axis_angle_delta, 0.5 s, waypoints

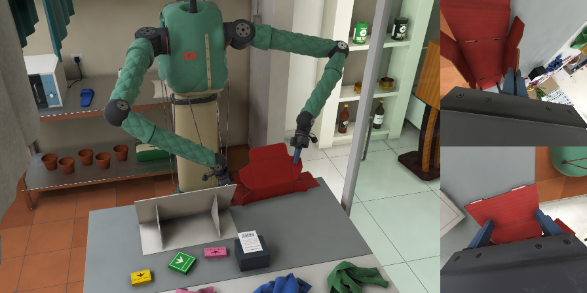R 643 52 797, -1 26 -96, -100 -4 0, 88. L 634 386 930, 53 -39 -75, 83 9 55, 2. Base. Camera 2221 -292 2138, -82 16 -55, 20 98 -2

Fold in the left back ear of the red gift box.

right position: 0.0 -0.2 -1.4; rotation: -0.80 0.58 0.13 0.5; gripper: 9.0
left position: 2.0 0.3 0.7; rotation: -0.09 1.00 0.03 12.0; gripper: 0.0
base: 0.0 0.0 0.0
